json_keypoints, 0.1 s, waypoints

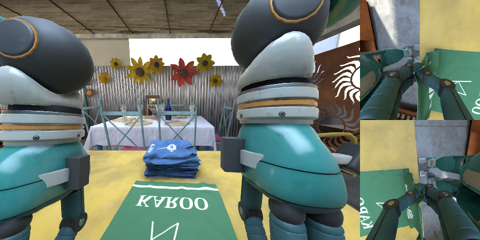R 284 -84 932, -20 2 -98, -98 4 20, 0, tips 0 -5 146, 12 0 146, -12 3 146. L 291 141 911, -22 1 -98, 97 -5 -22, 0, tips 0 0 144, 12 -4 147, -12 -4 147. Base. Head 0 10. Camera 201 0 1098, 98 0 -17, 0 -100 0
{"right": {"points": [308.5, -86.9, 1049.1, 293.8, -84.7, 929.6, 274.3, -84.0, 933.7], "thumb": [0.0, -5.1, 145.7], "index": [11.5, -0.5, 145.7], "middle": [-11.5, 2.8, 146.3]}, "left": {"points": [316.4, 139.2, 1028.2, 300.3, 140.3, 908.9, 280.8, 141.4, 913.2], "thumb": [0.0, 0.1, 143.7], "index": [11.5, -4.0, 147.3], "middle": [-11.5, -3.5, 147.3]}, "base": [0.0, 0.0, 0.000], "head": [0.000, 0.174]}

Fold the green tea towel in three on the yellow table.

{"right": {"points": [305.3, -87.2, 1048.6, 290.3, -85.4, 929.1, 270.7, -84.6, 933.3], "thumb": [0.0, 20.5, 129.7], "index": [11.5, -19.6, 134.9], "middle": [-11.5, -16.5, 135.8]}, "left": {"points": [316.6, 140.8, 1025.5, 299.1, 142.0, 906.4, 279.5, 143.1, 911.0], "thumb": [0.0, -20.4, 130.6], "index": [11.5, 17.0, 135.6], "middle": [-11.5, 17.3, 135.4]}, "base": [0.1, 0.3, 0.000], "head": [0.000, 0.185]}
